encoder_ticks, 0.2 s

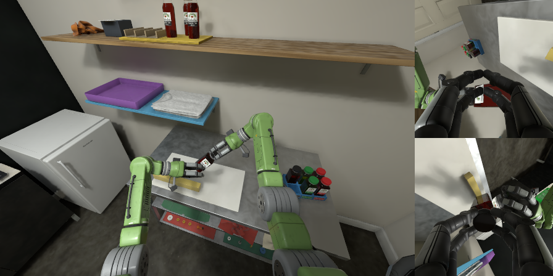R joints 4 28 43 43 102 -140 -66, 626 -58 291, 0 71 -71, -71 50 50, 20, tips 19 -17 146, 18 19 146, -18 21 146, -18 -19 146. L joints 6 -6 51 61 101 -111 -66, 561 17 242, 19 -89 -42, 43 46 -78, 0, tips 19 5 146, 18 -8 146, -18 -7 146, -18 6 146. Torso joints 766. Base. Camera 120 -2 822, 76 -2 -65, -3 -100 0
2094,2366,2534,2535,3211,453,1292,20,19,-17,146,18,19,146,-18,21,146,-18,-19,146,2111,1985,2633,2747,3193,782,1292,0,19,5,146,18,-8,146,-18,-7,146,-18,6,146,766,0,0,2048

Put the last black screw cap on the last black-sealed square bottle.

2095,2366,2534,2535,3214,453,1292,5,17,-1,139,20,-3,137,-16,-3,136,-16,3,137,2082,1957,2681,2769,3095,798,1432,0,19,3,145,18,-4,145,-18,-2,144,-18,3,145,766,0,0,2048
